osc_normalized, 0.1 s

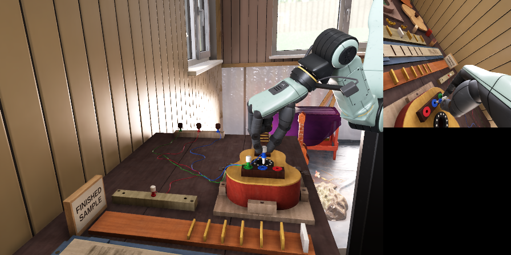R 550 -11 159, 0 -22 -98, 93 -37 8, 0, tips 19 42 148, 22 69 150, 8 54 76, -13 51 68. Base. Camera 1000 447 397, -47 -84 -28, -87 50 -5

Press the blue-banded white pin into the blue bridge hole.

[-0.001, 0.000, -0.002, 0.000, 0.000, 0.000, 1.00, 0.000, 0.000, 0.000, 0.000, 0.000, 0.000, 0.000, 0.000, 0.000, 0.000, 0.000, 0.000, 0.000, 0.000, 0.000]
